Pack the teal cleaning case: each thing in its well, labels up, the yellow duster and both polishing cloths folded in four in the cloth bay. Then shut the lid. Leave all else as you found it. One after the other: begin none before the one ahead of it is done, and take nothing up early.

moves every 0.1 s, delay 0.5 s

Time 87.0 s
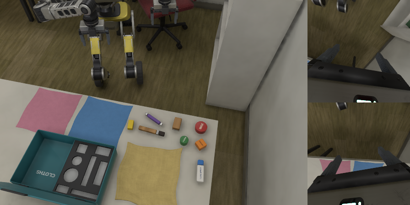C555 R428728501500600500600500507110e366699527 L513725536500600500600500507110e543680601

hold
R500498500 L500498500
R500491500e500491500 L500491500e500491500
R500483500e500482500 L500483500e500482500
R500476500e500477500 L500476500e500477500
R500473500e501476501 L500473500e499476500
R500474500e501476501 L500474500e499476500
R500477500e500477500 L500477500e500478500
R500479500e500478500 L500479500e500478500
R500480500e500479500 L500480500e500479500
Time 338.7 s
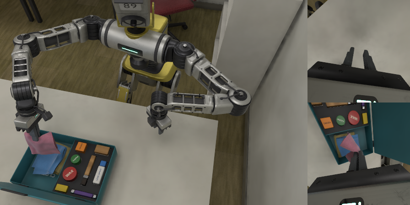C555 R388721365494595468481467407003e370684450 L504751390500600500557500418028e576698390

R479500518500505500500 B500500524
R479500517500505500500 B500500524
R480500517500505500500 B500500524
R481500517501505500500 B500500524
R480500516501505500500 L499500499 B500500523
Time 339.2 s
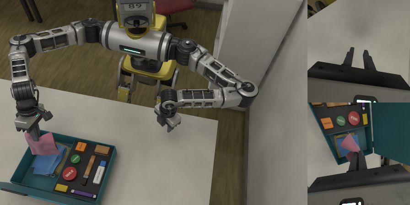C555 R388721365494594467482467407003e366684449 L514751393499600500566500425028e586698401

R481500516500505500500 L499500499500501500500 B500500522
R481500516500505501500 B500500521
R482500516500504501500 L499500500 B500500521
R483500515500504500500 B500500520
R483500514500504500500 L499500499 B500500519
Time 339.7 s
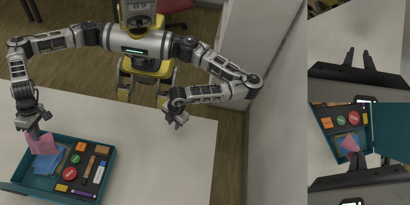C555 R388721365494595468481468407003e363685447 L521751395499600500572501431028e592698410

R484500514500504500500 L499500499 B500500518
R485500513500504500500 L498500499500501500500e498497497 B500500517
R485500513500503500500 Le498496498 B500500515
R486500512500503500500 L498500499 B500500514
R488500511500503500500 L498500499 B500500513
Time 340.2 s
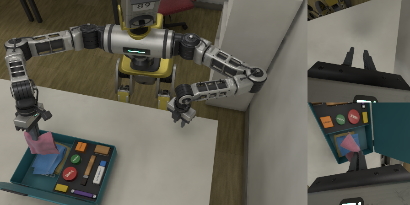C555 R387721366494594468481467408003e361686447 L528751398499600500577501436028e597698418

R489500510500503500500 L498500499500501500500 B500500512
R489500509500502500500 B500500510
R490500508500502500500 L498500499 B500500509
R491500507501502500500 L498500499 B500500508
R493500506501502500500 L498500499500501500500 B500500506
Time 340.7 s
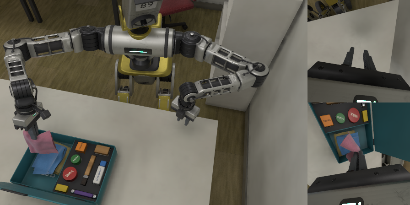C555 R386721367493594467480467408003e360688447 L531751400499600500580501440028e600697423

R494500506500502500500 L498500499 B500500504
R495500505 L498500499 B500500503
R496500504 L498500499
R497500502500501500500 L499500499500501500500
R497500502 L499500499
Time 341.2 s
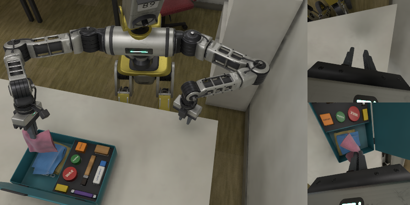C555 R385721367493595468479468408003e359689448 L533751401499600500581501441028e601697425

R498500502 L498500499
R499500501
hold
hold
R500500500
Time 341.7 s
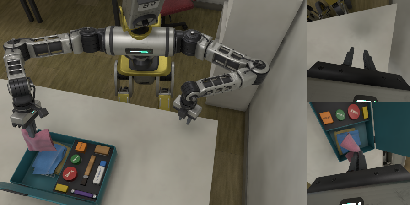C555 R383721369493594468478467408003e359689449 L533751401499600500580501440028e601697425

hold
hold
hold
hold
hold
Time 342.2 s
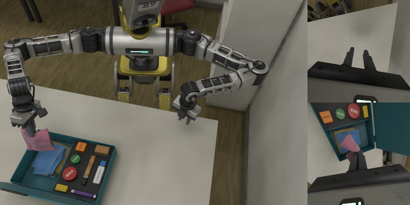C555 R383721369493594468477467408003e358689450 L532751401499600500580501440028e601697425

hold
hold
R499501497
R499502494
R499502492
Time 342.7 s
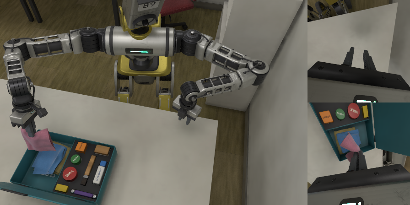C555 R383721369493594468477467408003e358689450 L532751401499600500580501440028e601697425

R498502490
R497503488
R497504487
R497504486501500500500
R497504485
R496505484
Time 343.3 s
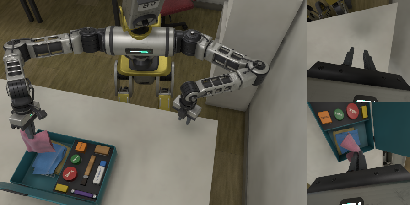C555 R382722367493594468477467408003e359689448 L532751401499600500580501440028e601697425

R496506484
R496506484
R497507485500499500500
R497508485
R497510486501500500500
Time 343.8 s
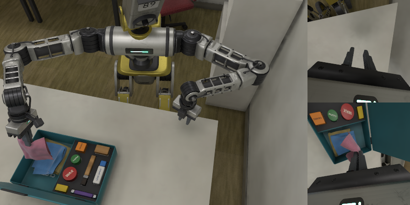C555 R381724359493595469477468408003e362689442 L532751401499600500580500440028e601697425

R497510486
R497511487
R497511489
R497511490
R498511491
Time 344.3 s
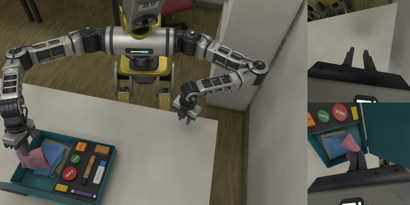C555 R379728351493595470478469408003e365690435 L532751401499600500580500440028e601697425

R498510492501500500500
R499508493
R500507494
R499506496
R499504497
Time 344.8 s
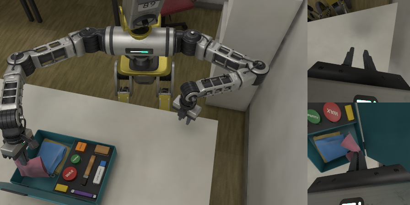C555 R377734345493595470478470407003e368691431 L532751401499600500580500440028e601697425

hold
hold
R500500500
hold
hold
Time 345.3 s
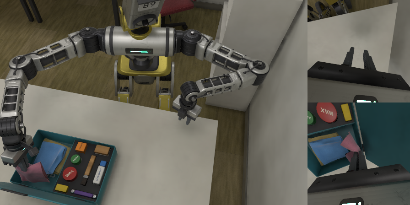C555 R377738342493596471477470407003e370693428 L532751401499600500580500440028e601697425

hold
hold
hold
hold
hold
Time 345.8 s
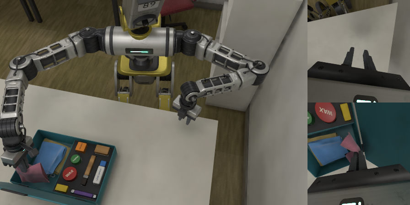C555 R377738341493596471477470407003e370693428 L532751401499600500580501440028e601697425

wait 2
R500503501
R500506501
R500509501
R501511502
R501512504499499500500
R501511506
R502508509498500500500
R503506511498500501500
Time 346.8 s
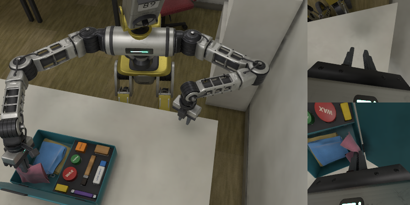C555 R377740341493595471477470407003e369693428 L532751401499600500580501440028e601697425

R502504513498500501500
R503502513498500500500
R503502513498500500500
R503502513
R503503513499500500500
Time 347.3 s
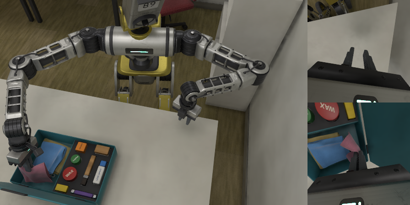C555 R378745345493595468478468408003e366696433 L532751401499600500580501440028e601697425

R503504513498500501500
R503505513498500501500
R503506512498500500500
R503506511
R502505511499500500500
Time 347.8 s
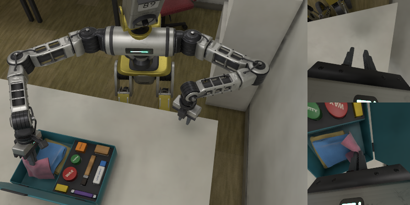C555 R379746352492594466478465409003e363696439 L532751401499600500580501440028e601697425

R502505510499500501500
R502505509498499501500
R502504507
R501502505
hold
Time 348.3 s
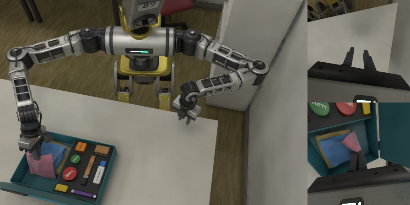C555 R381749359492592463478462410003e359697447 L532751401499600500580501440028e601697425

hold
hold
R500500500
hold
R500502502499500500500
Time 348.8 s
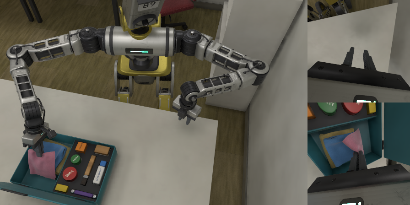C555 R381751362491592461479460411003e358698450 L532751401499600500580501440028e601697425

R501504505
R502506507499500500500
R502507508498500500500
R502508509
R502508510498500501500
R503508509
R502508509498500500500
R502509509
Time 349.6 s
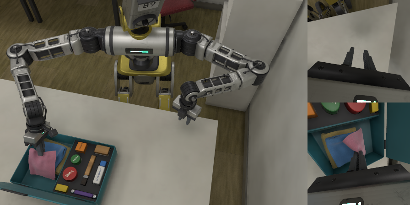C555 R382753364491591460479459411003e357698452 L532751401499600500580501440028e601697425

R502510509499500500500
R502510508499501501500
R502510508
R502510507499500500500
R501510507
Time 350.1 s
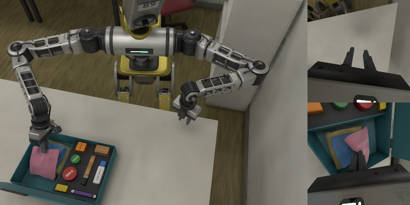C555 R383758369491589456479455413003e356699457 L532751401499600500580501440028e601697425

R501509506499500500500
R501508505
R501507504
R501505503
R500503502
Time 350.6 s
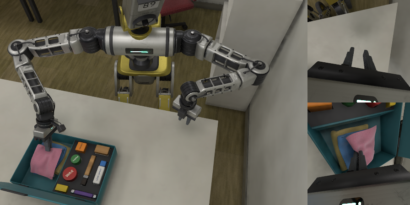C555 R384763373490589455479454414003e355700460 L532751401499600500580501440028e601697425

hold
R500500500499500500500
hold
hold
R500500500500500500525
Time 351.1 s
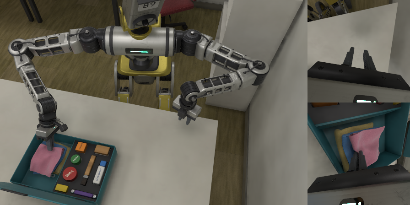C555 R384766375490588454479453414003e355700461 L532751401499600500580501440028e601697425

hold
hold
hold
hold
hold
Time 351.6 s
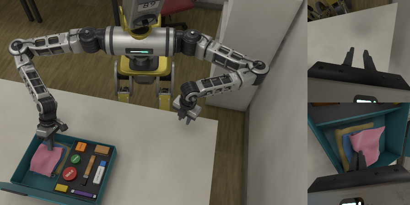C555 R384766375490588454478453415003e355700461 L532751401499600500580501440028e601697425

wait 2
R500499500
R500496501
R501492502
R501489503
R501488503
R501487503
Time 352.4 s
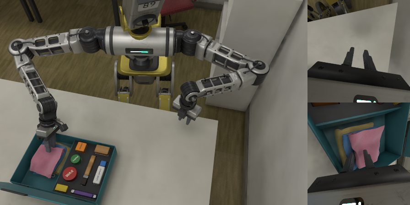C555 R384766375490588454479453415028e355700461 L532751401499600500580501440028e601697425

R501487502
R501486501
R501486500
R503484497
R504480494
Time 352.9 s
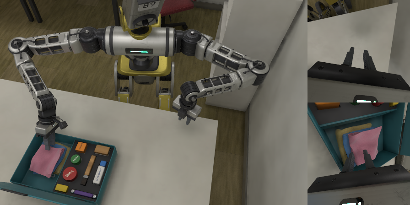C555 R385761377490588454478453415028e355699464 L532751401499600500580501440028e601697425

R505476491
R505473489e501494487
R506471486500499501500e503492485 Le500498499
R506469485499499501500e503492484 Le500499499
R506469485
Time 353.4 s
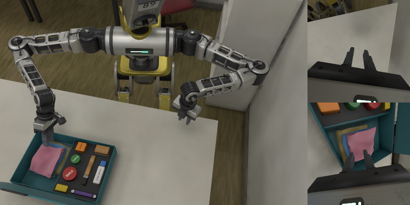C555 R386753376490588454478453415028e355698463 L532751401499600500580500440028e601697425

R505469485499500501500
R505472485
R505475487499499500500
R504479489499499500500
R502483492
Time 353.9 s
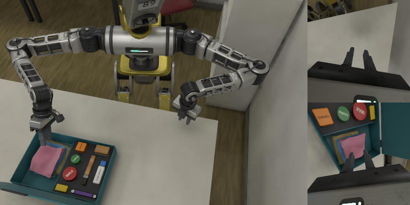C555 R389738370489588453480452415028e356695455 L532751401499600500580500440028e601696425

R502488494499500501500
R501492496
R501496497
hold
R500500500
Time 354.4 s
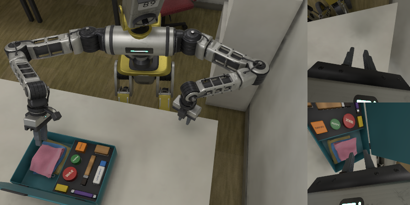C555 R391725363489587452481451415028e359692448 L532751401499600500580500440028e601696425

hold
hold
hold
hold
R499500500
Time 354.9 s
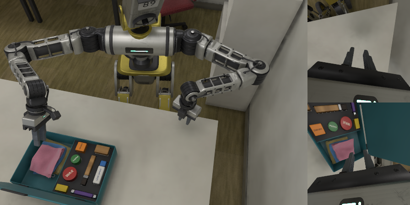C555 R392722361488587451481450416028e359691447 L532751401499600500580500440028e601696425

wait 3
R500497497500500500520
R501494494
R501490491499500500500e503492495
R501487489498500500500e504492493
R501482485
R502480482498500500500
R502477479498500500500
